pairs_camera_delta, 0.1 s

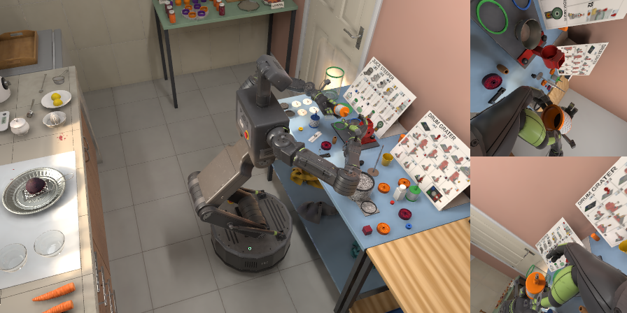R 581 -187 1971, -30 -69 65, 95 -21 21, 75, tips 15 2 124, 24 92 125, 7 92 125, -10 40 66, -21 40 59. L 539 -247 2078, 29 31 -91, -53 -74 -42, 50, tips 16 -15 124, 24 -79 125, 6 -79 125, -10 -42 56, -22 -42 51. Base. Camera 1569, 0 -69 -72

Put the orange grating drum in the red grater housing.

R: position x=+1 y=-2 z=-9 grip=+1 thumb thumb_x=+0 thumb_y=+0 thumb_z=+0 index index_x=+0 index_y=+0 index_z=+0 middle middle_x=+0 middle_y=+0 middle_z=+0 ring ring_x=+0 ring_y=+0 ring_z=+0 little little_x=+0 little_y=+0 little_z=+0 | L: position x=+0 y=+0 z=+0 rotation rx=+0.0 ry=+0.0 rz=+0.0 grip=-15 thumb thumb_x=+3 thumb_y=-36 thumb_z=-10 index index_x=-2 index_y=+20 index_z=-4 middle middle_x=+0 middle_y=+18 middle_z=-5 ring ring_x=+0 ring_y=+0 ring_z=+0 little little_x=+0 little_y=+0 little_z=+0 | base forward=+0 left=+0 turn_left=+0.0
